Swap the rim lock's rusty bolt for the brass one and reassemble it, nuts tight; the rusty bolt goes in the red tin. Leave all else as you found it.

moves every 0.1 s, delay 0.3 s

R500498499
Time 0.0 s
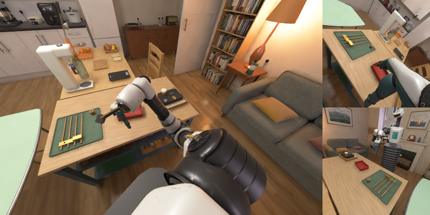C548 R460610328500600500427500568096t515488623i521606624m504606625r487607622l472604602e532619313 E452546

hold
Ri501500500r500489501l500498501
Ri502500500m501500500r500458494l502476507
R499499498i502500500m502500500r502437467l506446496
Rm502500500r503450448l507440468
Rl505463455
Rl501489465
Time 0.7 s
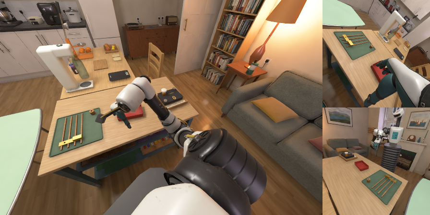C548 R460610328500600500427500568096t515488623i523605624m505606625r487576620l473588608e532619313 E452546

Rl500500486
Rr500501495l500501494
hold
R499499499r500500498
R498499499499500501500r500500499
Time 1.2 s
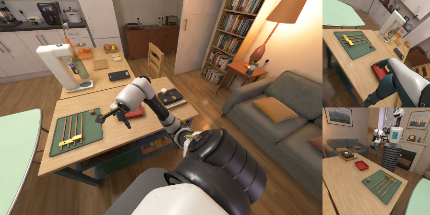C548 R460610328500600500427500568096t515488623i523606624m506606625r490539570l478538562e532619313 E452546

R496499498498500503500
R495500498498500504500
R493500498497500505500
R492501498496500506500
R491501498494501508500
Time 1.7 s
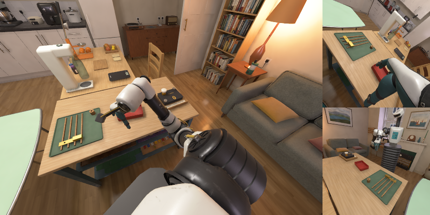C548 R459610328498600498427500568096t515488623i523606624m506606625r490540566l479539560e532619313 E452546

R490501497493501509500
R489500496492502510500
R487499496491502511500
R487498496489502512500
R487497496487503513500
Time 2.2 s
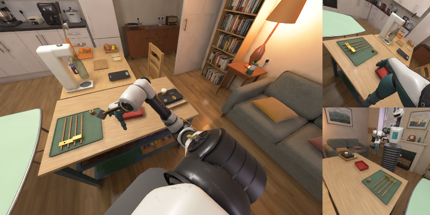C548 R455611327487599491427497569096t515488623i523606624m506606625r490540566l479539560e536619313 E452546

R487496497485504514500
R487494497483505516500
R488492499481506517500
R489489501479507517500
R490487504477509517500
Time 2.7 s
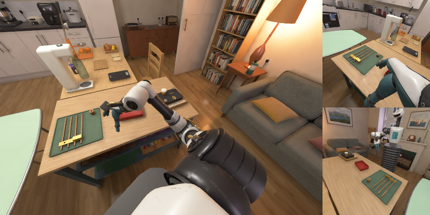C548 R447610325465589471432497573096t515488623i523606624m506606625r490540566l479539560e542618313 E452546

R491484508475510518500
R493482512473512519500
R496479518472513520500
R499478525470515521500
R503477533468517521500
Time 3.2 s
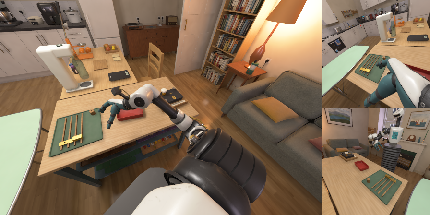C548 R441603327437559450442507581096t515488623i523606624m506606625r490540566l479539560e550616313 E452546

R507477540467518522500
R512477548467520522500
R518478556466522523500
R525478563465523525500
R532480569466524527500
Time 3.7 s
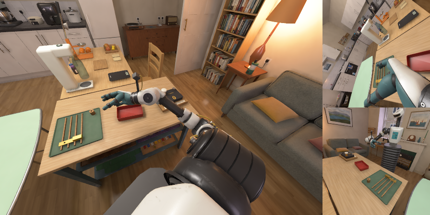C548 R441591342412506453457533584096t515488623i523606624m506606625r490540566l479539560e560612314 E452546

R540480575466526528500
R549480580464528531500
R557479582463528536500
R564481581464528539500
R568483577465528542500
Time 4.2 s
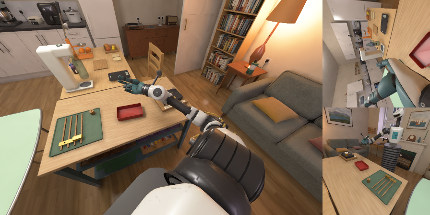C548 R454581372410457495467560573096t515488623i523606624m506606625r490540566l479539560e569606315 E452546

R569486570467526543500
R566492561469524544500
R561497552471522544500
R556503544472520545500
R551509537473519545500
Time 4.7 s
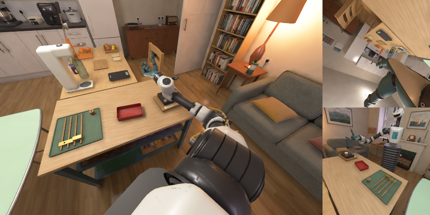C548 R491572416469432566447570548096t515488623i523606624m506606625r490540566l479539560e571601317 E452546

R544514530475517543500
R537519524476517542500
R530523518476516540500
R523526513476515539500
R517528508477514537500
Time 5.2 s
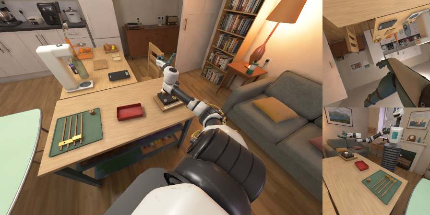C548 R519578437533470589420541544096t515488623i523606624m506606625r490540566l479539560e567599321 E452546

R511529504478513536500
R506528500478513534500
R502527497478513532500
R497525493479513530500
R494524491479512528500
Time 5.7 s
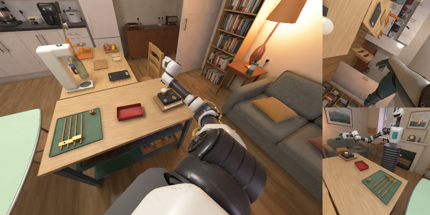C548 R529593442554527580416509553096t515488623i523606624m506606625r490540566l479539560e562598325 E452546

R492521489479512527500
R491519489480512526500
R489516487481512524500
R488513487482511521500
R488510487483511519500
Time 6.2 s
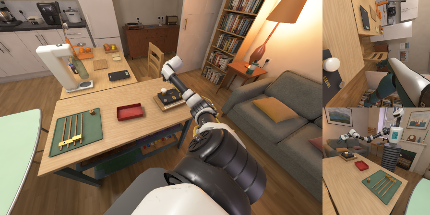C548 R528608438542575551429492570096t515488623i523606624m506606625r490540566l479539560e557596329 E452546

R488509487485510517500
R489507488486509515500
R490504489488507513500
R492502491490506510500
R493501492491505508500
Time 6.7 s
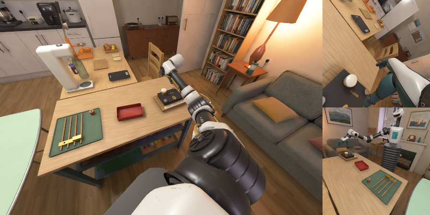C548 R520617431515597517449493586096t515488623i523606624m506606625r490540566l479539560e554594331 E452546

R495501493493504506500
R496499495496502504500
R499498496498501502500
hold
hold
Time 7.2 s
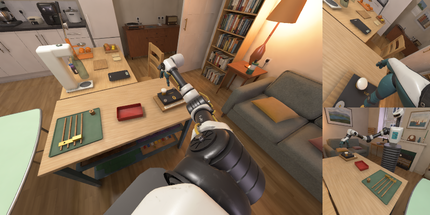C548 R517619428502600502457499590096t515488623i523606624m506606625r490540566l479539560e552592332 E452546

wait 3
R499497498
R500496497
R500496497
hold
hold
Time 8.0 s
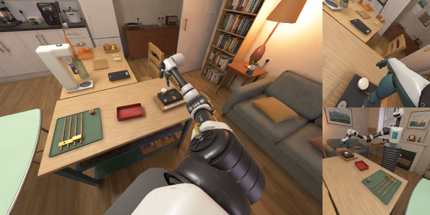C548 R516619427500600500457500591096t515488623i523606624m506606625r490540566l479539560e553592332 E452546

R500508498t500508501i500489501m500492500
R500518498t500512501i500485501m500488500
R500524498t500513501i500487500m500488500
R500520498501501500500t500511500i501496500m500488500
R500511498t500506500i501496500m500495500
Rt500504500i500497500m500496500
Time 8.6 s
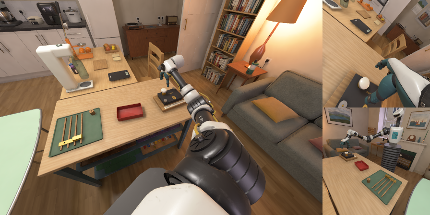C548 R516622427500600500457500590087t515495624i523595626m506599625r490540566l479539560e553593332 E452546

Rt500508500i500494500m500497500r500500499l500500499
Rt500501500i500499500m500499500r500501500l501500500
Rm500499500
Ri500502500
hold
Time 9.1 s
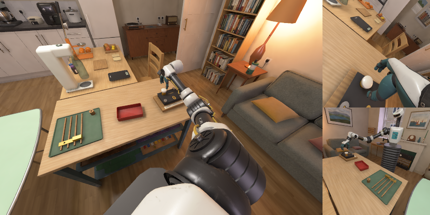C548 R516628426500600500458500591065t515507624i524587625m506588625r490540566l478539560e553596330 E452546

hold
R500505499
R500513500
R500519500r500499500
R500519500500499500500
R500518499
R500517498
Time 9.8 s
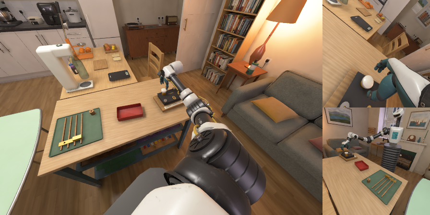C548 R516630427500600500458500591066t515507624i524587625m506587625r490541566l479539560e552596330 E452546

R500514498
R500510498
hold
R500500498
hold
